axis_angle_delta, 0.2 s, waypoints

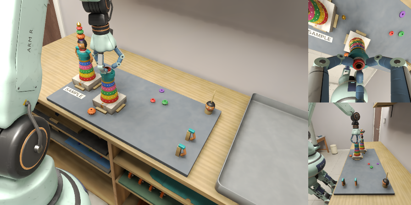R 428 146 201, -1 -9 -100, -10 -99 9, 33, tips 0 -25 132, 21 13 132, -21 12 132. Base. Camera -107 -354 678, 66 35 -67, 52 -85 7

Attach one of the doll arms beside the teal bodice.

position: 0.0 0.0 0.3; gripper: 3.4; thumb: 0.0 0.0 0.0; index: 0.1 0.0 0.0; middle: 0.0 0.0 0.0
base: 0.0 0.0 0.0
